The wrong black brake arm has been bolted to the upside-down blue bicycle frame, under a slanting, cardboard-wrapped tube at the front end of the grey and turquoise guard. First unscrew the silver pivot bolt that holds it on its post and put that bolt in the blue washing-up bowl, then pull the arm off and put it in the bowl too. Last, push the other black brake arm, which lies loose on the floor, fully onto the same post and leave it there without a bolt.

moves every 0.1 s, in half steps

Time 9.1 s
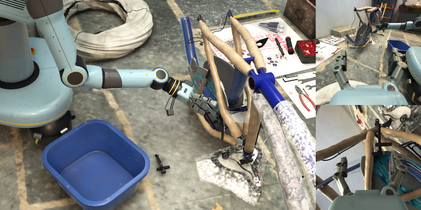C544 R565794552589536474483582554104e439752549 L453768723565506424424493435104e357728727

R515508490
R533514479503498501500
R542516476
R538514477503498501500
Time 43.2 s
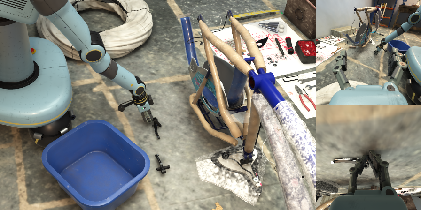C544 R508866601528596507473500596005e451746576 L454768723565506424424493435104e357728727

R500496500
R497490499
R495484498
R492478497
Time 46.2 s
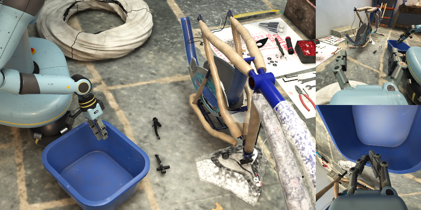C544 R463821533535590474438543566005e376735521 L454768723565506424424493435104e357728727

R479578457486492509500
R498598477
R508610488
R511612489
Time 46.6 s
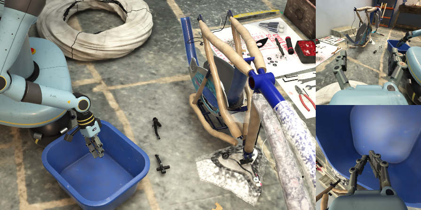C544 R462840526532589469434545561005e382741525 L454768723565507424424493435104e357728727

R510612492
R510604492
R505578496
R502548499
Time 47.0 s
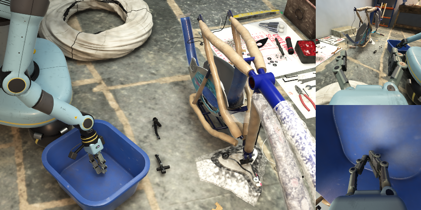C544 R464861524532589469434545561005e395748532 L454768723565507424424493435104e357728727

R499522503
hold
hold
hold
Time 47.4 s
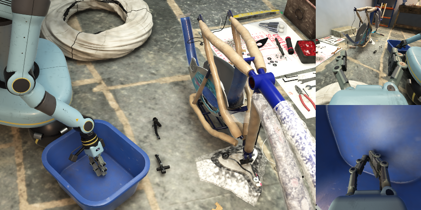C544 R464864524532590469434544561005e397749534 L454768723565506424424493435104e357728727

hold
hold
R501500497
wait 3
R500500500500500500516
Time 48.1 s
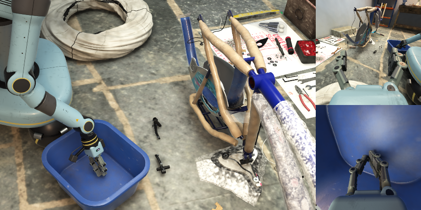C544 R464864524532590469434545561005e397749533 L454768723565506424424493435104e357728727

hold
hold
hold
hold
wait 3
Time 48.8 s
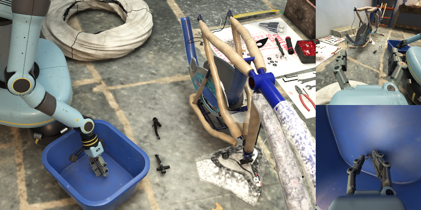C544 R464864524532590469434544561022e397749534 L454768723565506424424493435104e357728727

R498464501
R497426503
R492400507
R491392510
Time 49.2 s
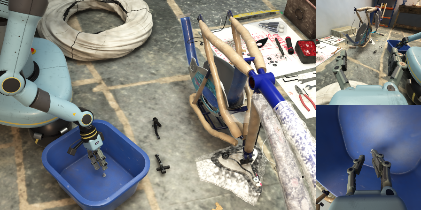C544 R463854524532590469434544561022e388745529 L454768723565506424424493435104e357728727

R489388511
R490388512
R496396519503502497500
R509410529509504495500
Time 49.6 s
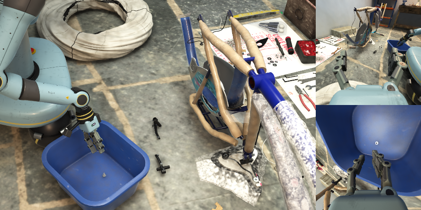C544 R461829528532590470435544562022e378737521 L454768723565506424424493435104e357729727

R539440552517508487500
R564470574526512479500
R580484587532516477500
R580488587534518476500
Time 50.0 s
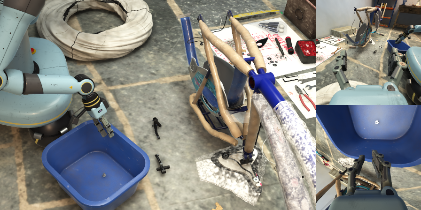C544 R472820541541589482445540573022e379739525 L454768723565506424424493435104e357728727

R583490588536518478500
R581494589537516480500
R581500589537516484500
R576508589536518488500
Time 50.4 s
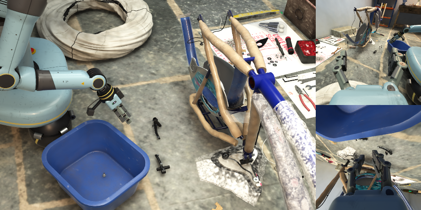C544 R488819559552585498460527588022e386746536 L454768723565506424424493435104e357728727

R574518589533518492500
R572526588532518494500
R572532588532516499500
R569536587532514501500
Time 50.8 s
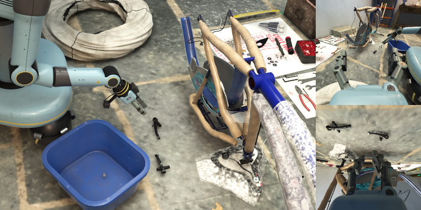C544 R503824577556582510472507596022e399752549 L454768723565507424424493435104e357728727

R565546582529514504500
R557558572524514508500
R540578549518514514500
R520594525514514520500
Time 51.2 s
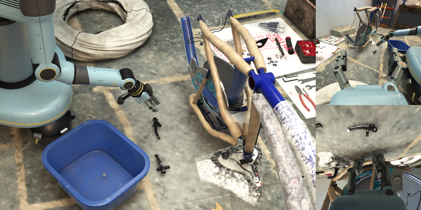C544 R514834591554582518481491598022e416755559 L454768723565507424424493435104e357728727

R504588505508514522500
R497566497503510520500
R494542496501506513500
R496524495500502506500
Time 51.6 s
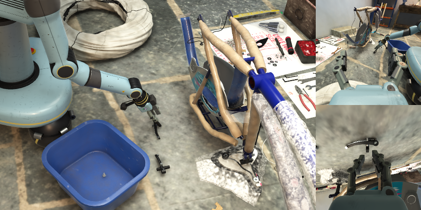C544 R515851592543588518492484598022e429754561 L454768723565507424424493435104e357728727

R499510498
R499504498
hold
hold
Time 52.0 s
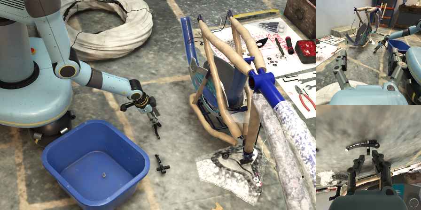C544 R515853592542589518492484598022e430754561 L454768723565506424424493435104e357728727

R508516503
R515532507502500499500
R515530507
R508516503
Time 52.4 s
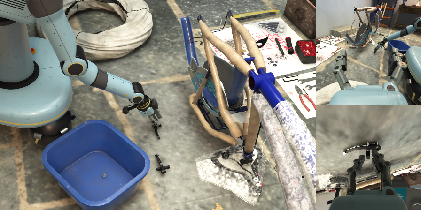C544 R517857593543588519492483598022e438753564 L454769723565506424424493435104e357728727

hold
hold
hold
hold
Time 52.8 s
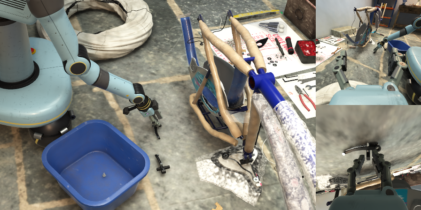C544 R518858593543588519492483598022e439752564 L454768723565506424424493435104e357728727

R500500500500500500478
hold
hold
hold
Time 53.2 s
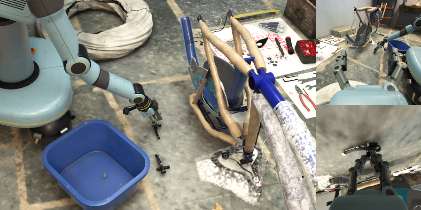C544 R518859593543588519492483598010e439752564 L454768723565506424424493435104e357728727

hold
hold
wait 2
R500482500
R497466499
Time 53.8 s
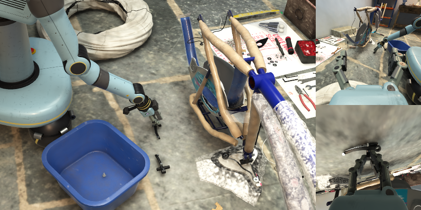C544 R518858593543588519492483598010e438752564 L454768723565506424424493435104e357728727

R497456499
R497458499
R498472501
hold
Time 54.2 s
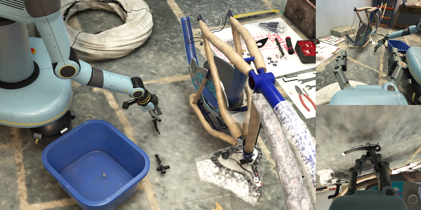C544 R517850593543589519492483598010e430754561 L454768723565506424424493435104e357728727

R500500500
hold
R499490498
R495454491500504500500
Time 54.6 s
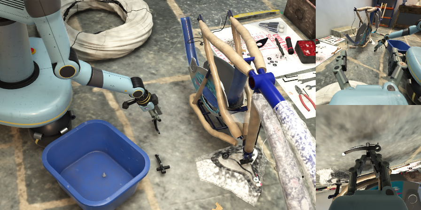C544 R517849593543588519492483598010e430754561 L454768723565506424424493435104e357728727

R489412483500508500500
R486388475500510500500
R485390471500510500500
R482400464500512500500
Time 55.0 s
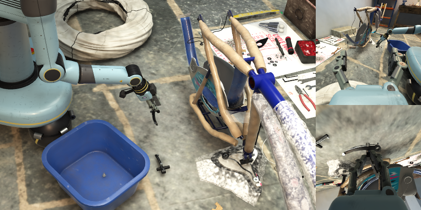C544 R514829588543589516498483599010e417755556 L454768723565506424424493435104e357728727

R475414452500516500500
R465432436500520500500
R456448425499522498500
R449462410499524498500
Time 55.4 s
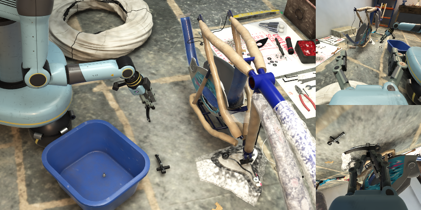C544 R507814576545588511510483598010e406754546 L454768723565506424424493435104e357729727

R445474399500528500500
R442484392500528500500
R439492390498528501500
R439498390498526501500
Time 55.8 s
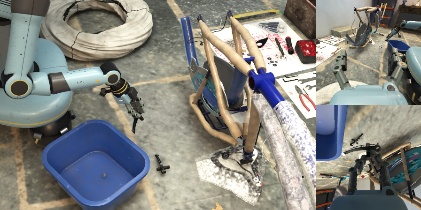C544 R495810555547588502529483594010e396746525 L454768723565506424424493435104e357728727

R439502390498526501500
R439506390500524500500
R440510392499522498500
R445516399497520499500
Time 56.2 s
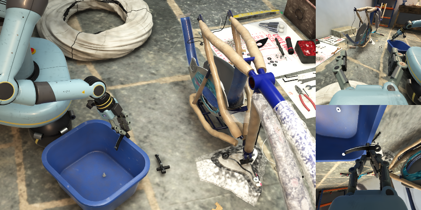C544 R483812533546588494544482588010e391730502 L454768723565506424424493435104e357728727

R452528411498520501500
R466550432498516501500
R480570454500510500500
R495590474
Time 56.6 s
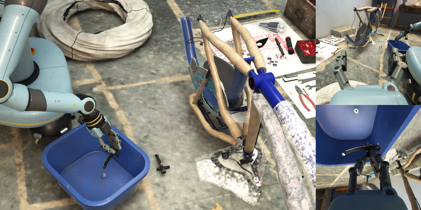C544 R476821518545588489554483583010e390725497 L454768723565506424424493435104e357728727

R504602488
R507610497
R509608501
R507598502
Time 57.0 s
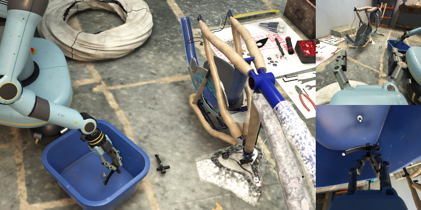C544 R477844516546588489554482582010e394739511 L454768723565507424424493435104e357728727

R504582500
R503558501
R501536504
R501516502
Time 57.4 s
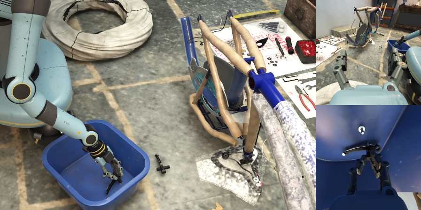C544 R478857516546588489554483582010e401745520 L454768723565507424424493435104e357728727

hold
hold
hold
R500498500500500500512
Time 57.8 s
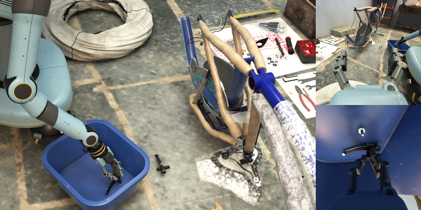C544 R478858516545588489554483582010e401745520 L454768723565506424424493435104e357728727

hold
hold
R500500500
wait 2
R491480504
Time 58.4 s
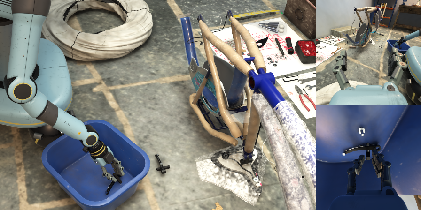C544 R478857516545588489554483582022e401745520 L454768723565506424424493435104e357728727

R481460505498496501500
R479436506491480504500
R486422509485462506500
R502412512479446508500
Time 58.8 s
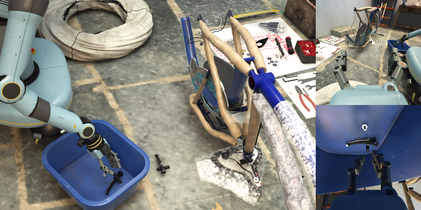C544 R475846518545589489543489590022e393739513 L454768723565506424424493435104e357728727

R516414513475436507500
R528424513473432508500
R533434513474432510500
R536448516474434510500
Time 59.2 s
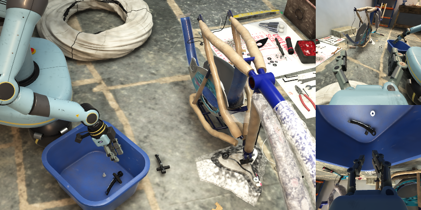C544 R479830520543590493499508600022e393732503 L454768723565506424424493435104e357728727

R539458517474434510500
R541470519474434510500
R545474522474432510500
R549478527476434509500
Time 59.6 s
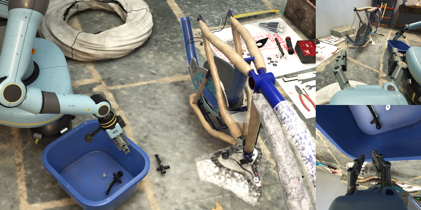C544 R487823524539592496453524585022e399733501 L454768723565506424424493435104e357728727

R554478529475434507500
R560482533473434508500
R565486535474434510500
R571498535474434510500
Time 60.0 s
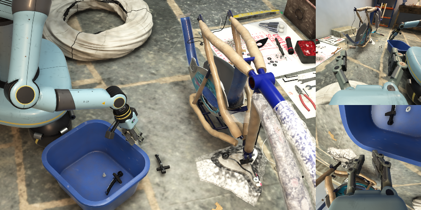C544 R497820530536593496422533554022e408739507 L454768723565506424424493435104e357728727

R573512534474434510500
R575534534475436507500
R577554533477440507500
R568580528479446508500
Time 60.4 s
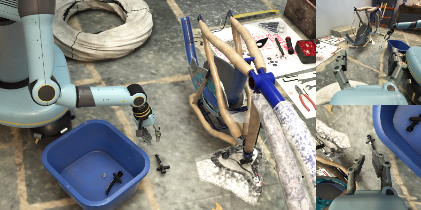C544 R513824537532595495406533508022e422748522 L454768723565507424424493435104e357728727

R558594523481450505500
R535602514484464504500
R515596507490478502500
R500580500496490500500
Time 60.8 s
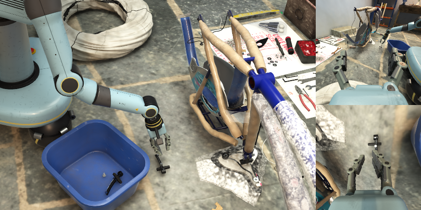C544 R523844541530595493407527475022e438751538 L454768723565507424424493435104e357728727

R495560498497494499500
R494532496
hold
hold
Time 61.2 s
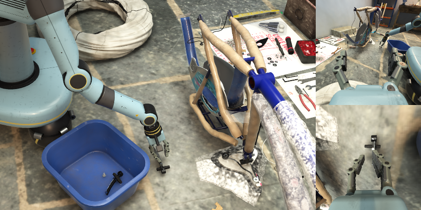C544 R523854541530595492408527471022e443750541 L454768723565507424424493435104e357728727

hold
R491518504497502503500
R483536506496500506500
R482542509496500506500
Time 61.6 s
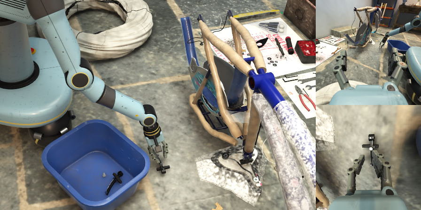C544 R521858542528595491408524471022e446750544 L454768723565507424424493435104e357728727

R489534504497500503500
R497528503
R500520500
R502510499
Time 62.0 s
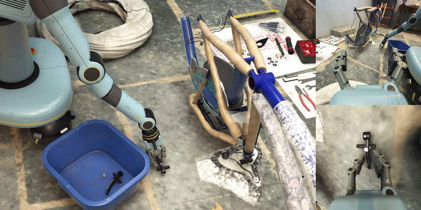C544 R520864542527596490407523471022e455747549 L454768723565507424424493435104e357728727

hold
hold
hold
R499500498500500500478
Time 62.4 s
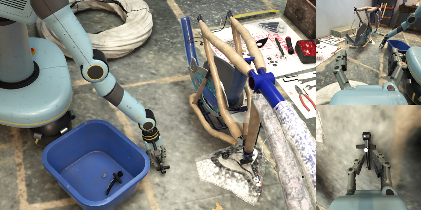C544 R520865542527596489407523471022e457746550 L454768723565506424424493435104e357728727

hold
R500498500
hold
hold
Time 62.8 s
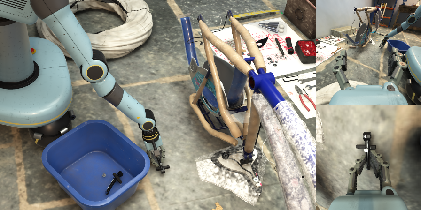C544 R520865542527596489407523471010e457746549 L454768723565506424424493435104e357728727

hold
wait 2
R504482500
R506462500
R506450500
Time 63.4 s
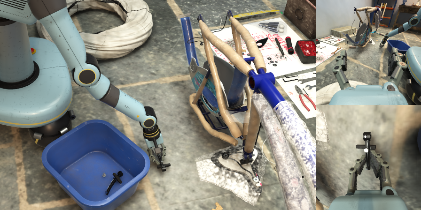C544 R521860542527596489407522471010e450749547 L454768723565506424424493435104e357728727

R507452502
R505470502
hold
hold
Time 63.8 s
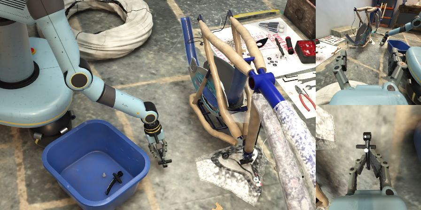C544 R521855542527596489407523470010e444750543 L454768723565506424424493435104e357728727

R511478500485480489500
R522458500472460476500
R529450502463448471500
R531450503462448472500
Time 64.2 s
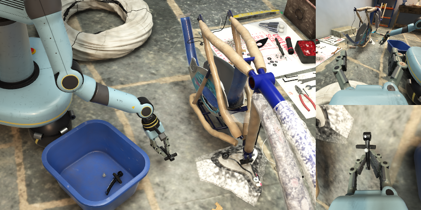C544 R525848542541589483420527447010e436752543 L454768723565506424424493435104e357728727

R534448504460448472500
R532448505457450476500
R534450506455450478500
R537450507454452481500
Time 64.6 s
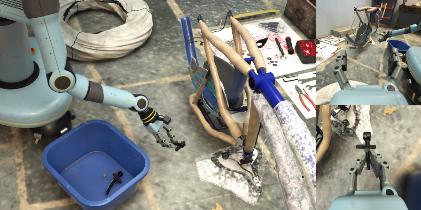C544 R533837544565572477453514413010e429754544 L454768723565506424424493435104e357728727

R539454507451454484500
R540456509449454485500
R542458510450454487500
R542460510449456489500
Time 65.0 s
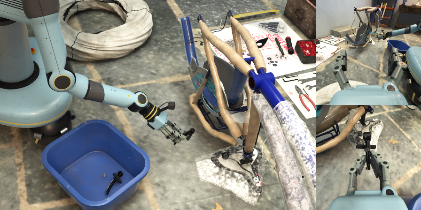C544 R541828545579557478484484403010e429754545 L454768723565506424424493435104e357728727

R542460510447456490500
R541460512447456490500
R540460510448458492500
R540462510448458492500
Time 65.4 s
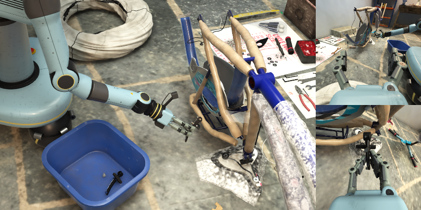C544 R550820548588544484510448415010e432753544 L454768723565506424424493435104e357728727

R540462510446460493500
R540466510448462492500
R545476506459472494500
R548492501473480497500
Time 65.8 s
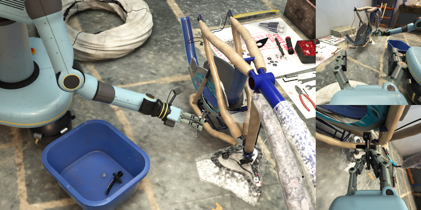C544 R559815549593536492525423441010e437752543 L454768723565506424424493435104e357728727

R552502497
R551510494496496500500
R541510495
R526508496
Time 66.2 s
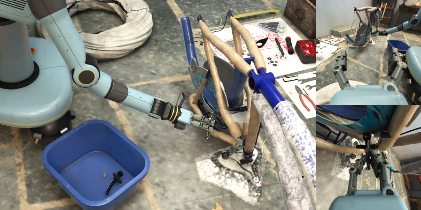C544 R568816548594535494526421445010e450749546 L454768723565507424424493435104e357728727

R513504499
R504502500
hold
R500498500
hold
